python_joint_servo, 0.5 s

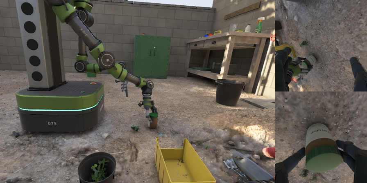R joints -20 32 33 -34 -84 -20, 622 -119 73, 37 -9 -92, 52 84 13, 60, tips 0 -39 145, 12 38 146, -12 38 146. L joints -6 -11 112 -5 -89 -89, 420 115 191, 10 -59 -80, 18 81 -57, 126, tips 0 75 145, 12 -74 147, -12 -74 147. Torso joints 20. Camera 430 -990 505, 8 96 -26, 100 -7 5
right.servo_j([-0.349, 0.564, 0.575, -0.591, -1.468, -0.349])
right.gripper.move(0.060)
right.move_thumb(0.000, -0.039, 0.145)
right.move_index(0.012, 0.038, 0.146)
right.move_middle(-0.012, 0.038, 0.146)
left.servo_j([-0.108, -0.201, 1.948, -0.092, -1.562, -1.547])
left.gripper.move(0.126)
left.move_thumb(0.000, 0.075, 0.145)
left.move_index(0.012, -0.074, 0.147)
left.move_middle(-0.012, -0.074, 0.147)
torso.move(0.020)

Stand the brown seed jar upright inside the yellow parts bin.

right.servo_j([-0.339, 0.400, 1.219, -0.622, -1.855, -0.637])
right.gripper.move(0.046)
right.move_thumb(0.000, -0.019, 0.141)
right.move_index(0.012, 0.020, 0.143)
right.move_middle(-0.012, 0.021, 0.144)
left.servo_j([-0.108, -0.200, 1.947, -0.092, -1.562, -1.547])
